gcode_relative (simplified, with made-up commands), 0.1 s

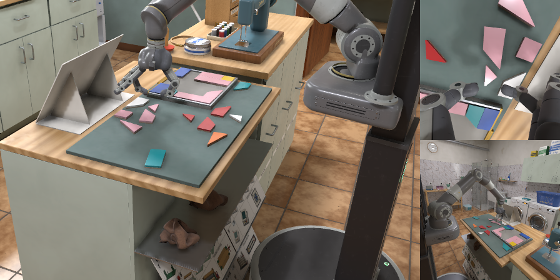R 680 181 68, 4 1 -100, 92 40 4, 43, tips 0 -34 158, 30 122 159, 0 32 161, -30 124 157. Base. Camera -215 1496 756, 40 -78 -48, -88 -48 5

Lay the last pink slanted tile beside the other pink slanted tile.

G91 G1 X-5.0 Y17.2 Z-5.2 A0.4 B-0.1 C0.9 S43.5
